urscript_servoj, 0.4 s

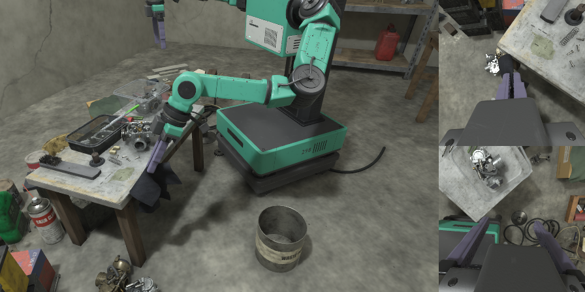R joints 95 69 -80 119 99 -102 51, 425 -258 552, 0 0 -100, 0 -100 0, 80. L joints 40 40 -42 86 40 -69 25, 618 276 386, 50 -2 -87, -8 -100 -2, 6. Torso joints 279. Camera 698 851 834, -36 -74 -57, -90 43 0
servoj([1.6654, 1.2052, -1.4006, 2.0760, 1.7266, -1.7787, 0.8916]) # right
rq_move(0) # right
servoj([0.6959, 0.6920, -0.7319, 1.4954, 0.6898, -1.2062, 0.4286]) # left
rq_move(237) # left
set_torso([0.279])

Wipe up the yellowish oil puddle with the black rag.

servoj([0.9328, 0.4520, -0.8174, 0.9923, 0.7082, -1.0757, 0.2670]) # left
rq_move(232) # left
